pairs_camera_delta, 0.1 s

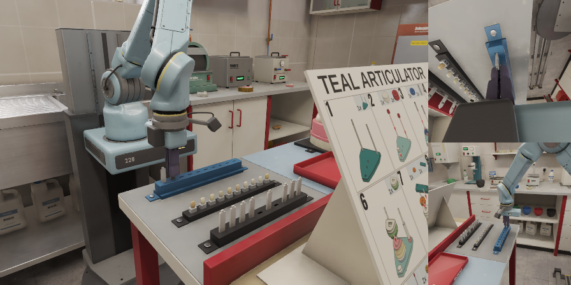R -84 54 573, -1 95 31, -61 -25 75, 2. Base. Camera 283, 1 -95 -32

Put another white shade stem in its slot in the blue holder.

position x=+0 y=+0 z=+1 rotation rx=+0.4 ry=-0.1 rz=+0.2 grip=+15
